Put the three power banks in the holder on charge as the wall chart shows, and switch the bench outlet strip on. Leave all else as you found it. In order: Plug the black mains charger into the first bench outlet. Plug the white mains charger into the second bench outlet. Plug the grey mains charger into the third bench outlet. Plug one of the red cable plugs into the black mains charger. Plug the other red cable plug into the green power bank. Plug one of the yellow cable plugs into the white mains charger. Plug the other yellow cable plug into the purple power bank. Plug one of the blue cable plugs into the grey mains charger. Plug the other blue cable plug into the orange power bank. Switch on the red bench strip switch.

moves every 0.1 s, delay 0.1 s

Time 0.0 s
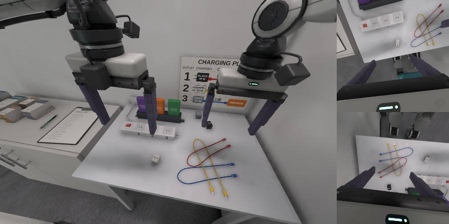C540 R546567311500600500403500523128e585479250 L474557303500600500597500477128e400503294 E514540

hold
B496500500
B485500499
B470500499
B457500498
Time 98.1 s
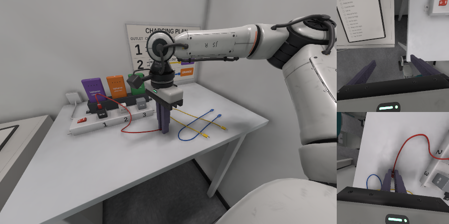C534 R496573327500600500439500579011e571505323 L397543261500600500585500553128e385503192 E468534

R500475500499502502500
R500459500497504504500
R499449502495506506500
R494447510494509510500e506492493
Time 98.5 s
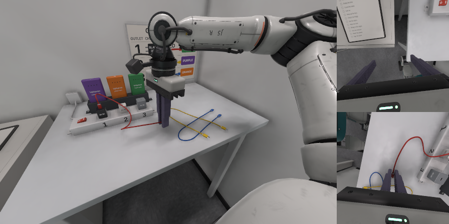C534 R496563327496600498442499581011e573503321 L397543261500600500585500553128e385503192 E468534

R488452518492512513500e505495495
R484461526491515516500e504501499
R481470531491516519500e506507502
R479474533493517521500
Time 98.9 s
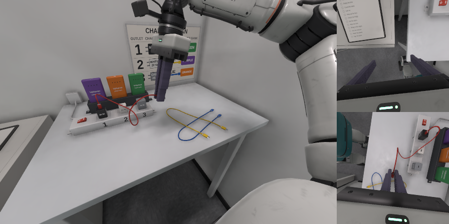C534 R491542335477597489457500590011e575501319 L397543261500600500585500553128e385503192 E468534

R479474533494517521500
R479473532495517521500
R479474532497517521500
R480474533498517522500
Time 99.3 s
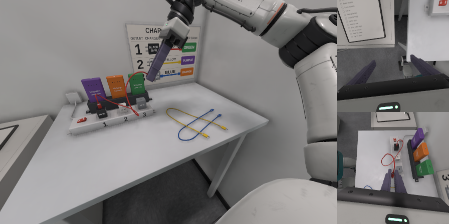C534 R482530349445583489481500598011e578505321 L397542261500600500585500553128e385503192 E468534

R480473533499517522500
R479475533501517522500e513508499
R478479534502517522500e512508499
R477487535504517522500
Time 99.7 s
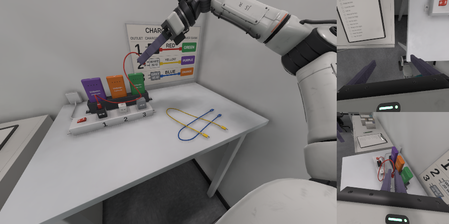C534 R473519363421561505507500600011e583509321 L397542261500600500585500553128e385503192 E468534

R476496537505517521500
R477509534505515519500
R480520529505512516500
R487526518504508510500
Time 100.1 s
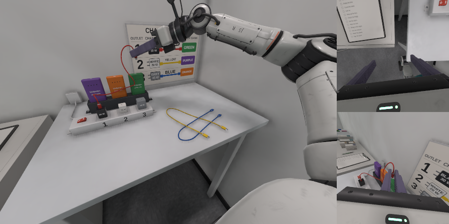C534 R463517379410534529531500595011e586515322 L397542261500600500585500553128e385503192 E468534

R494526508502504505500
R498520502
R500514500
R500507500
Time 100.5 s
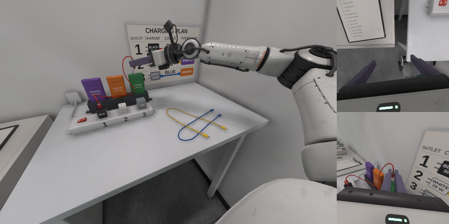C534 R460527384410523537538501593011e586519323 L397542261500600500585500553128e385503192 E468534

hold
hold
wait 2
R500501500
R500503500
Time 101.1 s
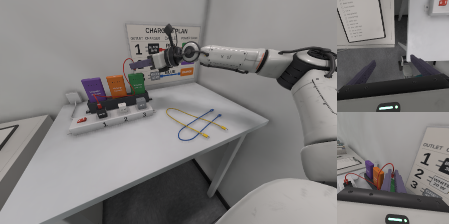C534 R460528384410524537538500593011e586519323 L397542261500600500585500553128e385503192 E468534

R500506500
R500506500501499500500
R500505500
R500504500500500500500
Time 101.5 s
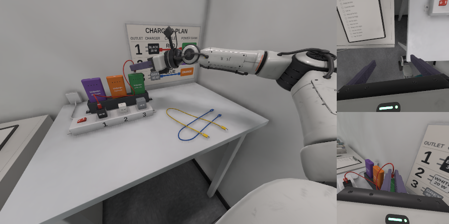C534 R460530384410524536537500593011e586520324 L397542261500600500585500553128e385503192 E468534

R500504499
R500506500
R500507500499500499500
R500509500499500498500
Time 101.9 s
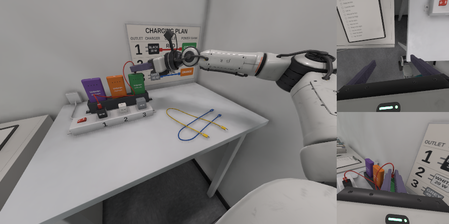C534 R460531384410523536537499593011e587521324 L397542261500600500585500553128e385503193 E468534

R500511500499500497500
R500514500498500497500
R500515500
R500517500498500496500
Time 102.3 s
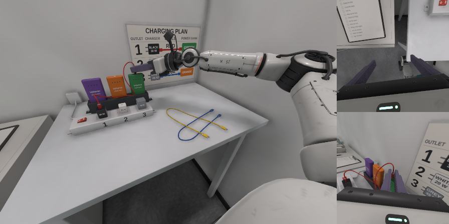C534 R460532384410523537538499593011e586521324 L397542261500600500585500553128e385503193 E468534

R500519500
R500520500497499495500
R500520500
R500522500497500495500
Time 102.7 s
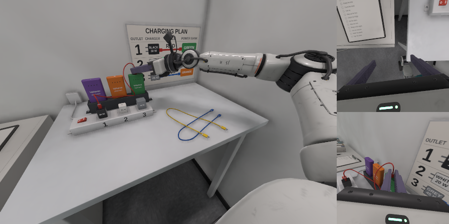C534 R460533384410524537537499593011e586521324 L397542261500600500585500553128e385503193 E468534

R500524500
R500527500496500494500
R500502502500500500500
hold
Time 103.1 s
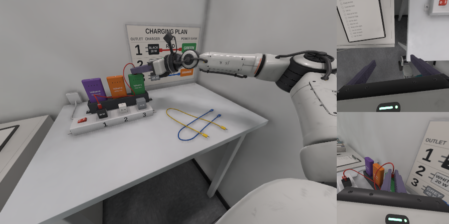C534 R460533384410523537538499593011e586521324 L397542261500600500585500553128e385503193 E468534

hold
hold
hold
hold
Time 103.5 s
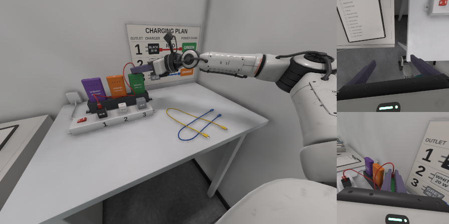C534 R460533384410523537538499593011e587521324 L397542261500600500585500553128e385503193 E468534

R500502501500500499513
hold
hold
hold
hold
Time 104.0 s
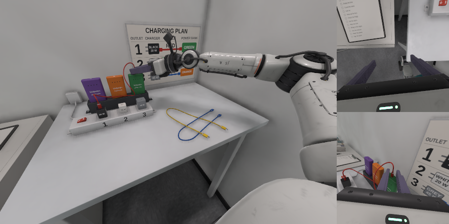C534 R460534384410524537538498593024e586521324 L397542261500600500585500553128e385503192 E468534

R507498496499500499500
R518495492499500498500
R533492486498501495500
R543493479496502490500
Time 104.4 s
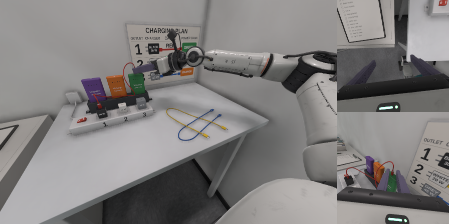C534 R465532382411526537538499593024e590521322 L397542261500600500585500553128e385503192 E468534

R545495473492503484500
R542498471489505478503
R537501470488507475500e501474488
R535502470487507474504
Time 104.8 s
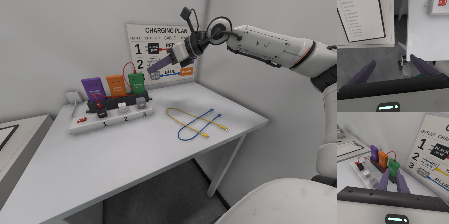C534 R484530371423552537544499590024e600518314 L397542261500600500585500553128e385503192 E468534

R534503471485507473500
R533503471484507474505
R532503471484507475500
R533503471484507475500
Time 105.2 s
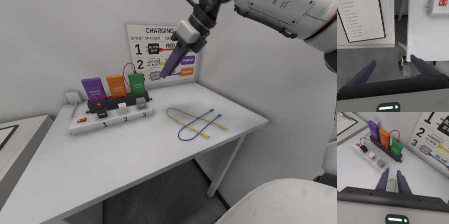C534 R499532358453583529553500585029e596506311 L397542261500600500585500553128e385503192 E468534

R533503471483507475500e474478501
R533502470482507476503
R530502472483507478500
R526502476485506480500
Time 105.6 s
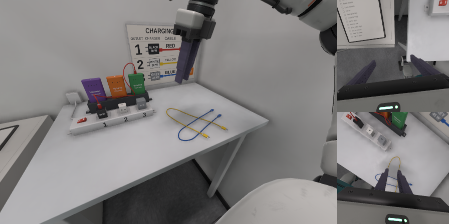C534 R513533346487599510562500579032e586497311 L397543261500600500585500553128e385503192 E468534

R520502482488504485500
R513501488492503491500
R507501494496502495500
R502500498
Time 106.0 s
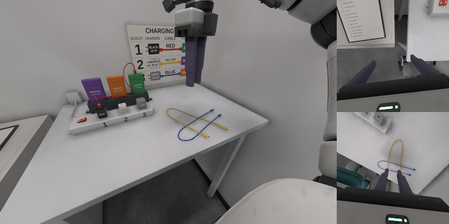C534 R521533339506600495567500575032e580494312 L397543261500600500585500553128e385503192 E468534

hold
hold
hold
B494500500
B480500500
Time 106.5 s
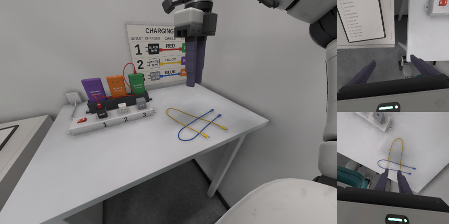C534 R521533339507600494567499574032e579493312 L397543261500600500585500553128e385503192 E468534

B465500499
B457500499
B460500499
B473500500
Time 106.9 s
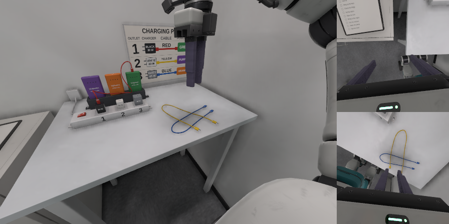C534 R521533339507600494567499575032e579493312 L397543261500600500585500553128e385503193 E468534

hold
hold
hold
hold
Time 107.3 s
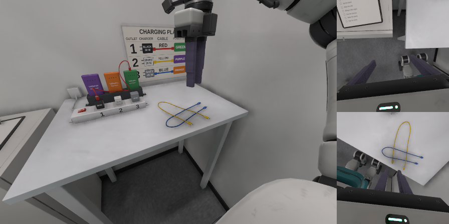C534 R521533339507600495567499575032e579493312 L397543261500600500585500553128e385503192 E468534

hold
hold
R500501500 L500501500
R500507500e500507500 L500507500e500507500
R500515500e500515500 L500515500e500515500
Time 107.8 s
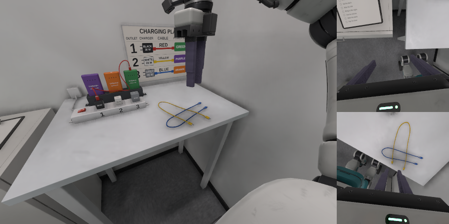C534 R521533339507600494567499575032e579493312 L397543261500600500585500553128e385503192 E468534

R500521500e500520500 L500521500e500520500
R500520500e500521500 L500520500e500521500
R500516500e499518500 L500516500e500518500
R500508500e499509500 L500508500
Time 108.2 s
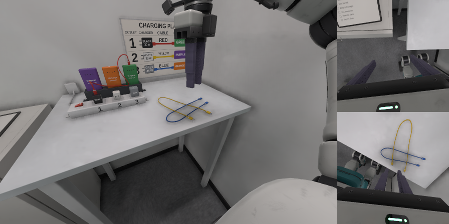C534 R521534339507600494567499575032e579494312 L397543261500600500585500553128e385503192 E468534

hold
hold
hold
hold
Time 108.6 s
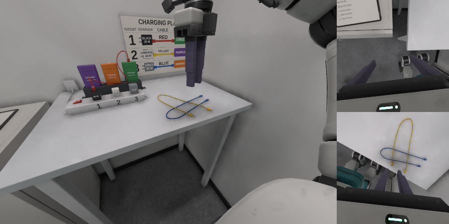C534 R521533339507600494567499575032e579493312 L397543261500600500585500553128e385503192 E468534

R500509500
R500519500
R501530500
R500536499
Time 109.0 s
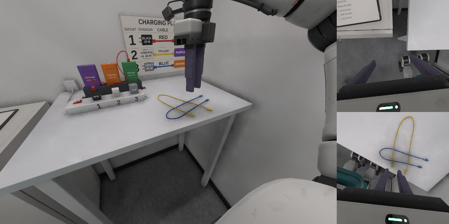C534 R521539339507600495567499575032e581495313 L397543261500600500585500553128e385503192 E468534

R500536500
R500530500500500501500
R501521500e506507501
R501513500
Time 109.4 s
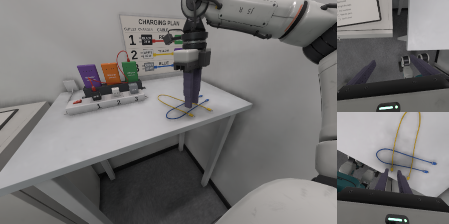C534 R521553338507600494567500575032e585501315 L397543261500600500585500553128e385503192 E468534

R500506499
hold
hold
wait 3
R499505500501497502490
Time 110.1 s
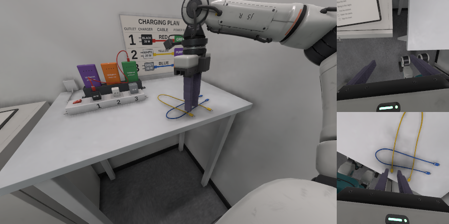C534 R521555338506600495567500575032e586502315 L397542261500600500585500553128e385503192 E468534

R498510499502495503500
R498514499503494503500
R498515499503495503500
R499512499
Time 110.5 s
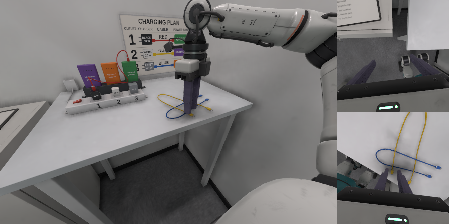C534 R521559338503600498562500579032e588504315 L397542261500600500585500553128e385503192 E468534

R500508499500499501500
R500504500
hold
hold
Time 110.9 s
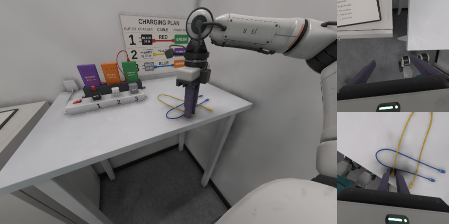C534 R520563338501600499560500580022e590506315 L397542261500600500585500553128e385503192 E468534

R499500501500500500478
hold
hold
hold
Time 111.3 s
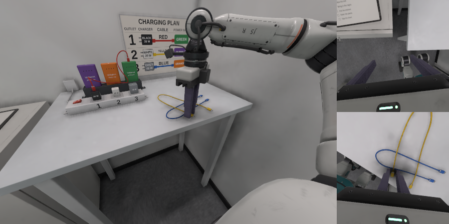C534 R520563338501600499560500580016e590506316 L397542261500600500585500553128e385503192 E468534

hold
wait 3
R500489500501501502500
R500476500503502504500
R495462500506503507500e507490490
